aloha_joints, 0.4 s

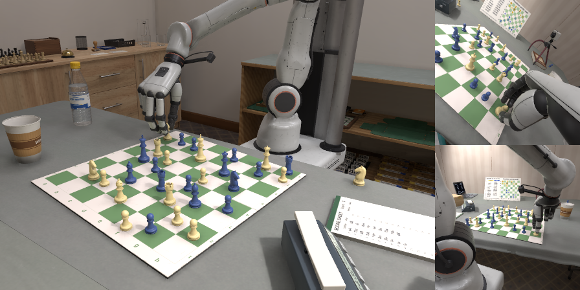R joints 49 -14 132 27 58 -99, 403 -205 49, -1 1 -100, 98 17 -1, 20, tips 21 46 177, 34 88 178, 9 87 178, -14 57 94, -31 55 84. Torso joints 268. Base. Camera 1100 576 415, -71 -59 -38, -64 77 2
[0.855, -0.246, 2.311, 0.470, 1.013, -1.731, 0.15, 0.021, 0.046, 0.177, 0.034, 0.088, 0.178, 0.009, 0.087, 0.178, -0.014, 0.057, 0.094, -0.031, 0.055, 0.084, 0.268, 0.000, 0.000, 0.000]

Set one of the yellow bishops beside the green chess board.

[0.855, -0.245, 2.320, 0.483, 1.000, -1.740, 0.03, 0.022, 0.054, 0.177, 0.034, 0.077, 0.179, 0.009, 0.078, 0.178, -0.014, 0.057, 0.094, -0.030, 0.056, 0.084, 0.268, 0.000, 0.000, 0.000]
